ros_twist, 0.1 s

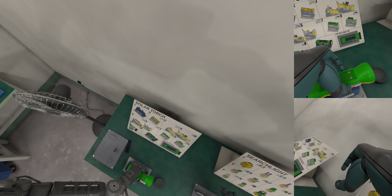R 55 -399 999, 72 27 -64, 57 30 76, 17, tips 15 24 124, 15 69 125, 6 44 75, -10 40 66. L 65 26 906, -23 -34 -91, -92 38 9, 26, tips 15 -19 124, 15 -74 126, 7 -45 63, -10 -43 56. Base. Head 6 69. Camera 216 6 1790, 36 4 -93, 10 -99 0

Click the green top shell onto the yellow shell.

right_twist: {linear: {x: 0.000, y: 0.000, z: 0.000}, angular: {x: 0.00, y: 0.00, z: 0.00}}
right_gripper: {position: 0.017}
right_thumb: {thumb_x: 0.000, thumb_y: 0.000, thumb_z: 0.000}
right_index: {index_x: 0.000, index_y: 0.000, index_z: 0.000}
right_middle: {middle_x: 0.000, middle_y: 0.000, middle_z: 0.000}
right_ring: {ring_x: 0.000, ring_y: 0.000, ring_z: 0.000}
left_twist: {linear: {x: 0.000, y: 0.000, z: 0.000}, angular: {x: 0.00, y: 0.00, z: 0.00}}
left_gripper: {position: 0.030}
left_thumb: {thumb_x: -0.002, thumb_y: -0.013, thumb_z: 0.000}
left_index: {index_x: 0.001, index_y: 0.009, index_z: -0.010}
left_middle: {middle_x: 0.000, middle_y: 0.000, middle_z: 0.000}
left_ring: {ring_x: 0.000, ring_y: 0.002, ring_z: 0.023}
cmd_vel: {linear: {x: 0.000, y: 0.000}, angular: {z: 0.00}}
head: {pan: 0.00, tilt: 0.00}
